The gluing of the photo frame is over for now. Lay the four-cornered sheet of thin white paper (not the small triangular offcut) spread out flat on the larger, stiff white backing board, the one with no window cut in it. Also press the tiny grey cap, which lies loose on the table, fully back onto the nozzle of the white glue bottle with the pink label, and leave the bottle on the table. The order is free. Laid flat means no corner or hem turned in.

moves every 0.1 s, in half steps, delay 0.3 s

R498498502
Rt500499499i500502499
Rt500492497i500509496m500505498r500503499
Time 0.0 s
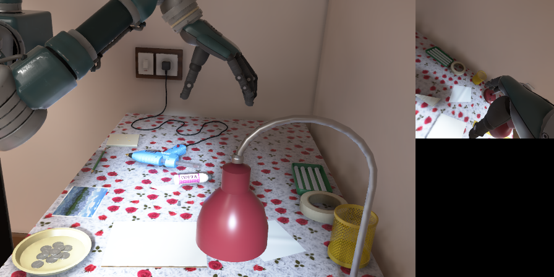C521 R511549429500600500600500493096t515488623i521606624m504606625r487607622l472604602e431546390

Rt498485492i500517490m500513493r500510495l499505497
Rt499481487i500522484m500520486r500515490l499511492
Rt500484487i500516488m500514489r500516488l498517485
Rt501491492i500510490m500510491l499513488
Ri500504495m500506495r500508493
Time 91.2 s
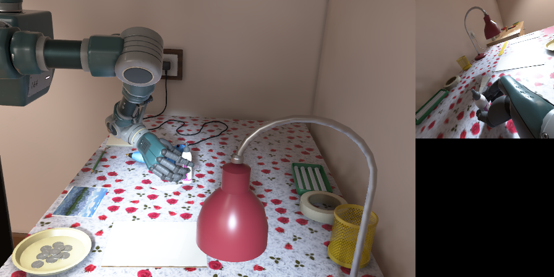C521 R498614494588547507508500400018t514525624i521556627m504561625r488565622l472567609e471539462

Rt502519495r500495498
R500494502500500504500t502522495r501494498
R502486502497500514500t501523494m500499500r501495498
R504480500495498528500
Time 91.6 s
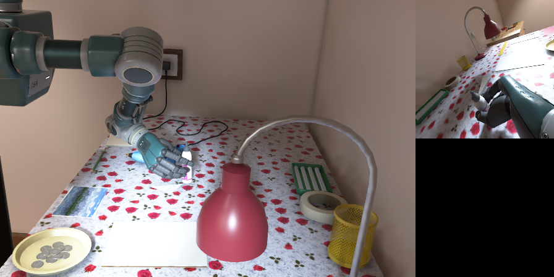C521 R497614493588547507508500400020t515521625i522554627m504559624r487554623l473552609e471539462

R506480500492498542500
R508484500492496550500
R512488500492496554500
R512492500492496554500t502525493
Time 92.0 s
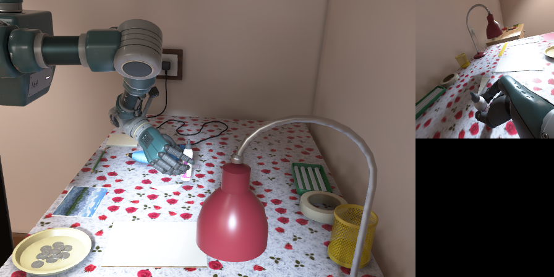C521 R498612493578562506509499400020t515521625i522553626m504558624r487554623l473552609e470532458

R512496502492498554500
R510500502492498554500
R512502502492496554500
R512506502492496554500t501526493i499491497m500498499
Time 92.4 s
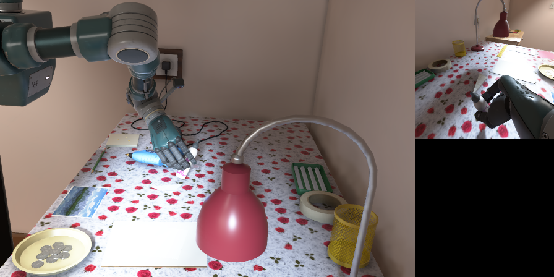C521 R499611493550587504512498401019t516521625i522554626m504558624r487554623l473552609e469526452

R512510502492496554500
R512512502492496554500i499492497
R512514502492496554500
R512518502492496554500
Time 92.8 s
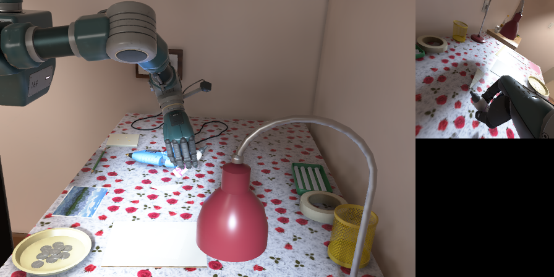C521 R501613493509600499515498401019t515521625i522553626m504558624r487554623l473552609e469527451

R514522503492496552500
R512524502492496548500
R508522502492496540500
R504518504495496530500
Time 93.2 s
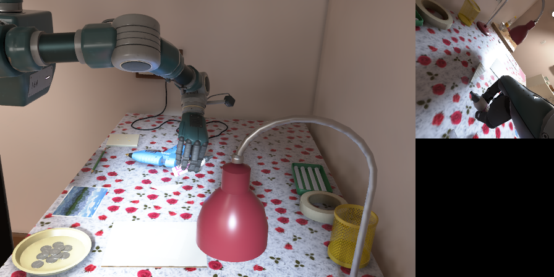C521 R503617493473596494518499402019t515521625i522554627m504558624r487554623l473552609e471534458

R502514502497498518500
R500510502498500510500t501527492i499493497e498534510
Re498526500
R498500500500500500500
